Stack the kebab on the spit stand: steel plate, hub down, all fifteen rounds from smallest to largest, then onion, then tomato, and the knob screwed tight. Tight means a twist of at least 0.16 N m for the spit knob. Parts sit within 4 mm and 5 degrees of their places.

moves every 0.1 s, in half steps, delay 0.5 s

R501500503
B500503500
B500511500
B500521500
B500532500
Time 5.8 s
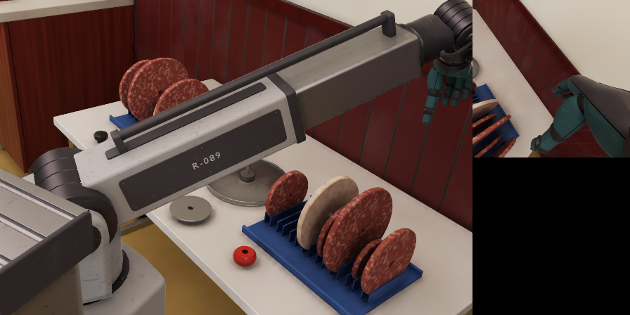C531 R606614502500600500552500586093t515490622i521603619m504605623r487605619l472601598e573573466

B500542500
B500551500
B500558500
R499500502 B501563500
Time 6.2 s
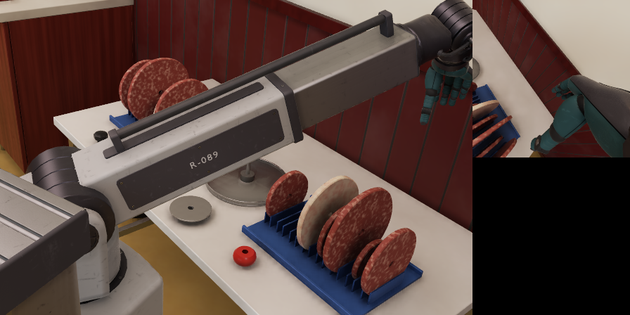C531 R604615503500600501552500586093t515490622i521603619m504605623r487605619l472601598e572573467

B501567500
B500569500
B500570500
B500567501
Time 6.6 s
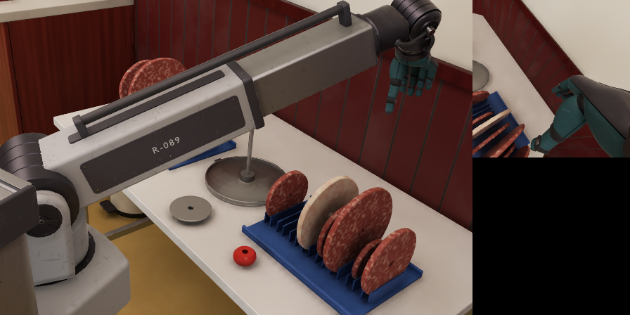C531 R587614513500600500552500586093t515490622i521603619m504605623r487605619l472601598e557573476

B500564501
B500559500
B500551500
B500543500
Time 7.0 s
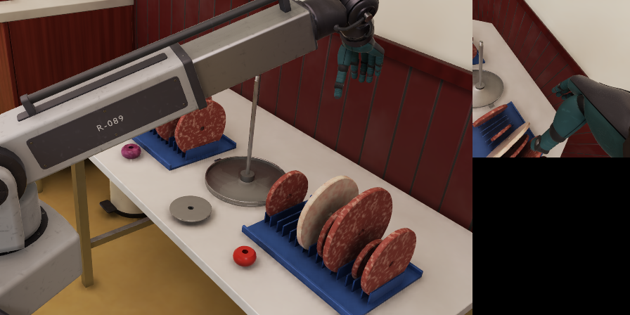C531 R563615528500600500552500586093t515490622i521603619m504605623r487605619l472601598e534573490

B500533500
B500522500
B500512500
hold
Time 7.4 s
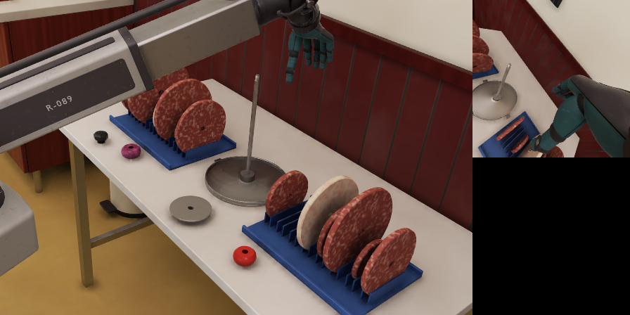C531 R541614541500600500552500586093t515490622i521603619m504605623r487605619l472601598e511573504

hold
hold
hold
R489516504495494497500i500499500m500499500
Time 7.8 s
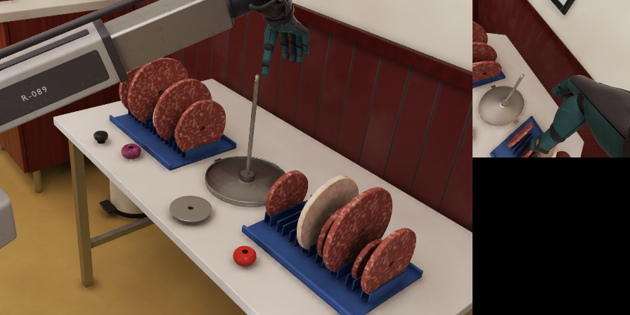C531 R530614548500600500552500586093t515490622i521603619m504605623r487605619l472601598e498573512

R476536503488486496500t500504500i500496501m500496500r500496500l500497502
R461560507483476494500t500508500i500493502m500493500r500492500l500495503
R449576508477468493500t500510500i500491503m500490500r500490500l500493504
R442584509475464492500t500511500m500489500r500489500l501492504
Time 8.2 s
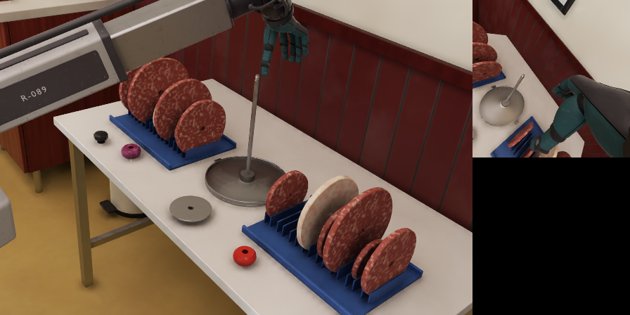C531 R530615548500600500552500586093t515490622i521603619m504605623r487605619l472601598e497573512

R443586507475464492500t500511500i500494502m500489500r500489500l501491504
R440588508475464492500t500512500i500493501m500489500r500489500l500491503
R441588506472464493500t500510500i500491501m500489500r500489500l500490503
R443588507472464493500t500507500i500490501m500488500r500489500l500490503
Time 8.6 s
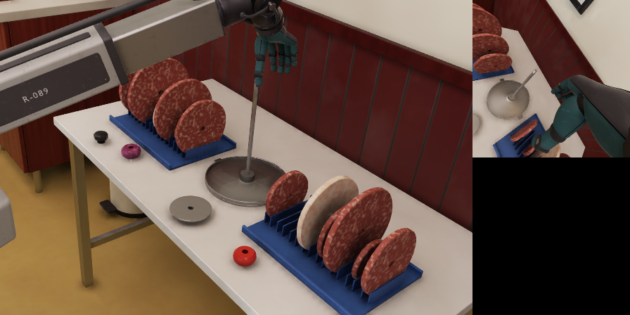C531 R524624548504600492540506591088t515496622i521598620m504600623r488600620l472598600e494578515

R443588507474462494500t500505500i500490500m500488500r500489500
R441588506474462494500t500505500i500489500m500488500r500489500l500493501
R440588503474462494500t500506500i500491500m500489500r500489500l500492501
R441588506473462495500t500507500i500491500m500495500r500494500l500495501
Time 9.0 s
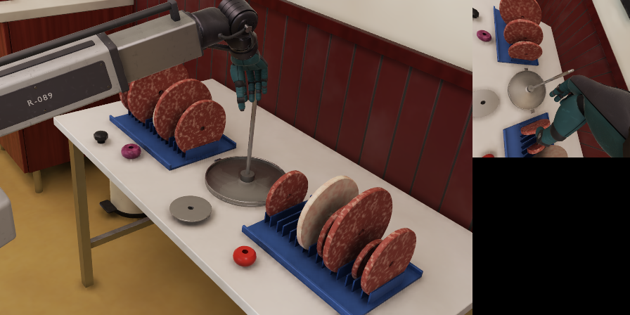C531 R512642549515596476517522596064t515509622i521589623m504586623r488586620l472587605e484591521

R442588504473462495500t500507500m500496500r500496500l500494500
R442588504473462495500t500508500i500493500l500495500
R442588504473462495500t500504500i500496500
R442590504473460495500t500505500
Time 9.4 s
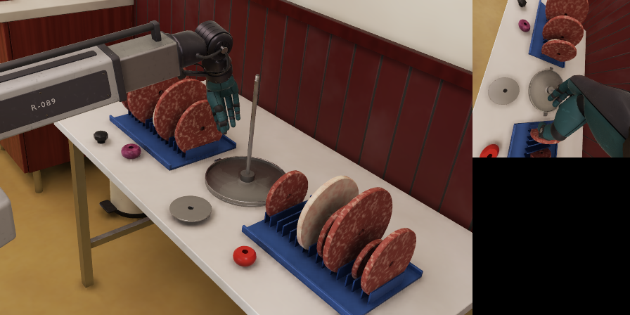C531 R500660549529589464492540591042t515516622i521576623m504572623r488572620l472577607e473605527

R442590504473460495500t500504499i500497500m500499500
R443588502474460498500t500503500i500499500m500500499
R445586503474462498500m500501500
R452576502477466497500i500501500m500501500
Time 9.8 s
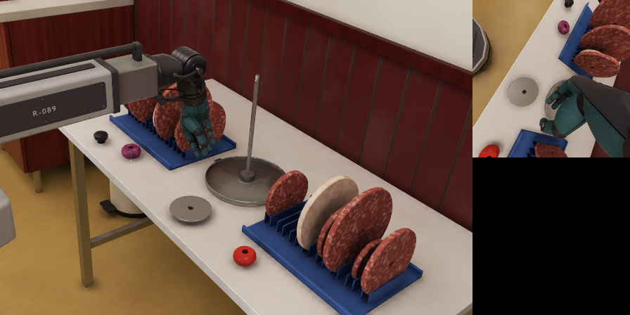C531 R488679549544579457471558576027t515525622i521568623m504566623r488567620l472569608e460620534

R459564502480472499500
R470546501485478499500
R479532501491486500500
R490516502495494502500
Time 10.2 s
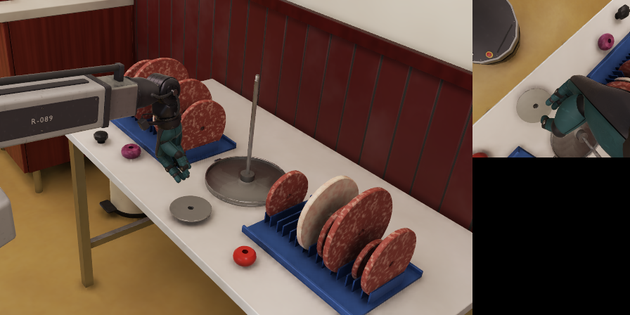C531 R476697550559569458454572552022t515529622i521565623m504566623r488567620l472568608e447637540

hold
hold
hold
R501502498
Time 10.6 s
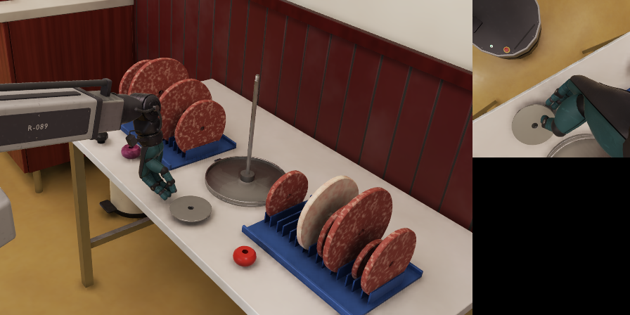C531 R469709550569561461447579532022t515529622i521566623m504566623r488567620l472568608e437649544

R501506498
R501508498
R501510498
R501510498
R501510498
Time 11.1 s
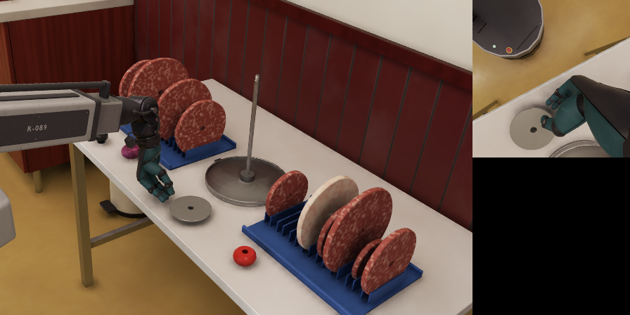C531 R468711550569561461446579530022t515529622i521566623m504566623r488567620l472568608e436651545

R502512496
R502512496
R501510498
R501510498
